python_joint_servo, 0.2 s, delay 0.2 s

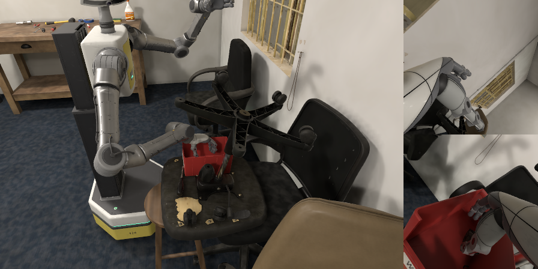R joints -4 58 -20 123 -152 46 -157, 457 -291 711, 20 -4 -98, 92 36 18, 65, tips 12 10 134, 25 91 136, 6 91 136, -12 92 132. L joints 55 38 -6 105 -93 47 -109, 575 39 1349, -14 -99 2, -97 14 -21, 104, tips 9 10 133, 25 -112 135, 7 -113 135, -11 -113 131. Torso joints 669. Camera 304 -1291 1545, 11 81 -58, 99 -14 0
right.servo_j([-0.077, 1.018, -0.345, 2.143, -2.652, 0.800, -2.742])
right.gripper.move(0.065)
right.move_thumb(0.012, 0.010, 0.134)
right.move_index(0.025, 0.091, 0.136)
right.move_middle(0.006, 0.091, 0.136)
right.move_ring(-0.012, 0.092, 0.132)
left.servo_j([0.962, 0.663, -0.098, 1.826, -1.623, 0.821, -1.909])
left.gripper.move(0.104)
left.move_thumb(0.009, 0.010, 0.133)
left.move_index(0.025, -0.112, 0.135)
left.move_middle(0.007, -0.113, 0.135)
left.move_ring(-0.011, -0.113, 0.131)
torso.move(0.669)

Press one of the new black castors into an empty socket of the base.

right.servo_j([-0.148, 1.109, -0.189, 2.305, -2.583, 0.881, -2.654])
right.gripper.move(0.059)
right.move_thumb(0.012, 0.014, 0.134)
right.move_index(0.025, 0.088, 0.136)
right.move_middle(0.006, 0.089, 0.136)
right.move_ring(-0.012, 0.089, 0.132)
left.servo_j([0.960, 0.663, -0.098, 1.828, -1.624, 0.820, -1.908])
torso.move(0.670)
